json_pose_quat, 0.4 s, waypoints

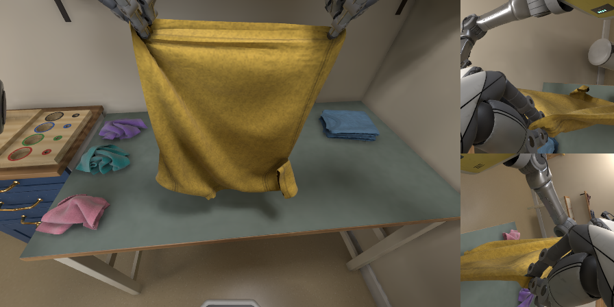R 460 -157 1284, 48 26 -84, -47 88 0, 0, tips 20 60 129, 28 66 138, 6 46 130, -11 51 131. L 459 132 1281, 48 -26 -84, 49 87 0, 0, tips 19 -53 131, 26 -63 137, 6 -58 135, -12 -52 131. Base. Head 0 46. Camera 135 0 1347, 69 0 -72, 0 -100 0
{"right": {"position": [0.460, -0.157, 1.284], "rotation": [0.273, -0.233, 0.931, 0.069], "gripper": 0.000, "thumb": [0.020, 0.060, 0.129], "index": [0.028, 0.066, 0.138], "middle": [0.006, 0.046, 0.130], "ring": [-0.011, 0.051, 0.131]}, "left": {"position": [0.459, 0.132, 1.281], "rotation": [0.276, 0.240, 0.928, -0.070], "gripper": 0.000, "thumb": [0.019, -0.053, 0.131], "index": [0.026, -0.063, 0.137], "middle": [0.006, -0.058, 0.135], "ring": [-0.012, -0.052, 0.131]}, "base": [0.000, 0.000, 0.000], "head": [0.001, 0.801]}

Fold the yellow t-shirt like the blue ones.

{"right": {"position": [0.462, -0.158, 1.283], "rotation": [0.271, -0.233, 0.931, 0.069], "thumb": [0.023, 0.081, 0.116], "index": [0.020, 0.035, 0.125], "middle": [0.006, 0.046, 0.129], "ring": [-0.011, 0.052, 0.132]}, "left": {"position": [0.461, 0.133, 1.281], "rotation": [0.274, 0.241, 0.928, -0.070], "thumb": [0.022, -0.080, 0.115], "index": [0.020, -0.035, 0.124], "middle": [0.006, -0.048, 0.130], "ring": [-0.012, -0.052, 0.132]}, "base": [-0.032, 0.000, 0.000]}
